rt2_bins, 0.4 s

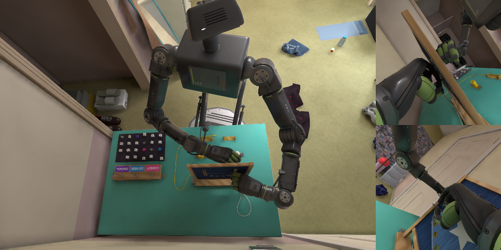R 380 205 201, 17 70 -69, -6 71 71, 5, tips 18 32 106, 18 62 108, 6 43 74, -10 40 66, -21 39 59. L 449 204 195, -11 -73 -68, 4 68 -73, 0, tips 19 -37 106, 20 -52 107, 7 -45 63, -11 -42 56, -22 -42 51. Base. Camera 642 204 1206, -35 -25 -91, -30 94 -14

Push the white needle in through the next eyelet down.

0 130 137 122 128 126 126 242 128 128 128 128 128 128 128 128 128 128 128 128 128 128 128 128 128 128 128 128 128 255 128 128 128 128 128 128 128 128 128 128 128 128 128 128 128 128 128 128
